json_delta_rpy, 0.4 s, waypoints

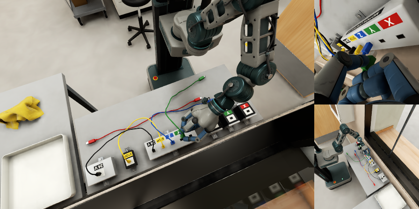R 601 -199 110, 22 -69 -69, 97 22 10, 8, tips 0 -7 157, -17 0 122, 0 20 159, 23 0 93. Base. Camera 692 -316 717, -38 7 -92, 27 96 -4

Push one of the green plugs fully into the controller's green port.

{"arm": {"position": {"x": 3.2, "y": 0.6, "z": -15.6}, "rotation": {"roll": 0.2, "pitch": -0.2, "yaw": 0.1}, "grip": 0.00, "thumb": {"thumb_x": 0.0, "thumb_y": 17.1, "thumb_z": -10.4}, "index": {"index_x": -7.1, "index_y": 0.0, "index_z": -14.9}, "middle": {"middle_x": 0.0, "middle_y": -24.8, "middle_z": -13.4}, "ring": {"ring_x": 0.9, "ring_y": 0.0, "ring_z": 4.7}}}
